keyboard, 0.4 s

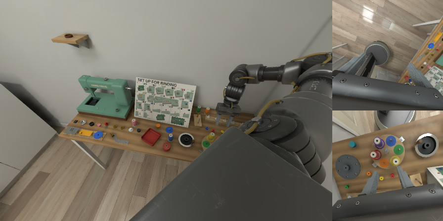R 325 573 430, -5 97 -25, -98 0 18, 48. L -425 260 0, 0 100 0, -1 0 100, 110. Base. Camera 742, 0 73 68, 100 0 0

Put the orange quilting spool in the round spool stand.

R> a1 f22 w89 i8 l2
